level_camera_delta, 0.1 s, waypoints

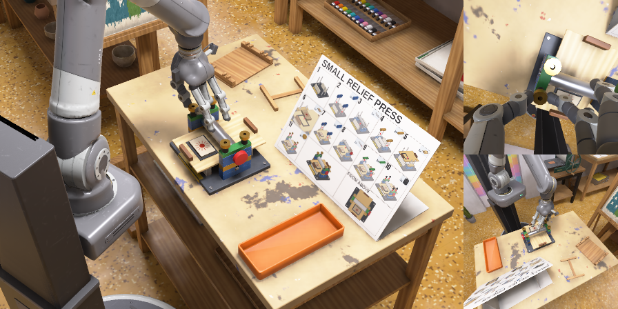R -110 1158 1346, 0 100 0, 75 0 -66, 20, tips 0 -24 175, 30 95 176, 0 19 177, -30 94 176. Base. Camera 1305, 0 71 71, 100 0 0

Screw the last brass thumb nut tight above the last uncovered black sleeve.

R500498499500531500486t500522491i500500500m500469485r500500500 B500500499
